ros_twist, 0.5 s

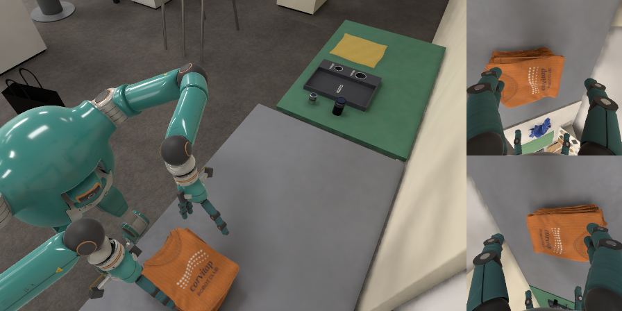R 574 -137 238, 38 8 -92, -92 11 -37, 126, tips 0 -76 145, 12 74 146, -12 74 147. L 582 72 238, 36 -14 -92, 93 -6 37, 126, tips 0 75 145, 12 -74 147, -12 -74 146. Base. Camera 852 -209 1000, -33 53 -78, 85 53 0

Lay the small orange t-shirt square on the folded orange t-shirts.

right_twist: {linear: {x: -0.112, y: -0.046, z: 0.027}, angular: {x: 0.03, y: -0.11, z: 0.08}}
right_gripper: {position: 0.126}
right_thumb: {thumb_x: 0.000, thumb_y: 0.000, thumb_z: 0.000}
right_index: {index_x: 0.000, index_y: 0.000, index_z: 0.000}
right_middle: {middle_x: 0.000, middle_y: 0.000, middle_z: 0.000}
left_twist: {linear: {x: -0.115, y: 0.049, z: 0.026}, angular: {x: -0.05, y: -0.10, z: 0.08}}
left_gripper: {position: 0.126}
left_thumb: {thumb_x: 0.000, thumb_y: 0.000, thumb_z: 0.000}
left_index: {index_x: 0.000, index_y: 0.000, index_z: 0.000}
left_middle: {middle_x: 0.000, middle_y: 0.000, middle_z: 0.000}
cmd_vel: {linear: {x: 0.000, y: 0.000}, angular: {z: 0.000}}
